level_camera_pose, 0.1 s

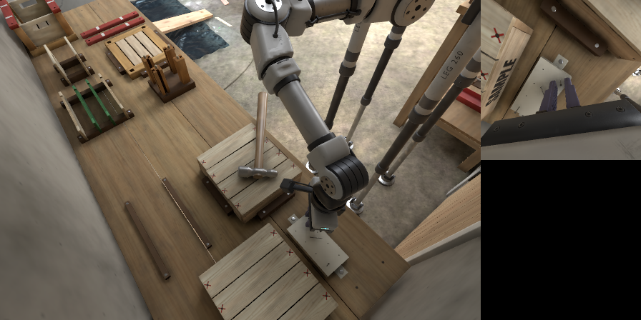R 130 651 238, -11 99 3, 9 -2 100, 15. Base. Camera 686, -6 84 54, 100 7 0
R532663309489599503509498600015 B500500500

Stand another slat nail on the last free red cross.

R532662309495600502509499600015
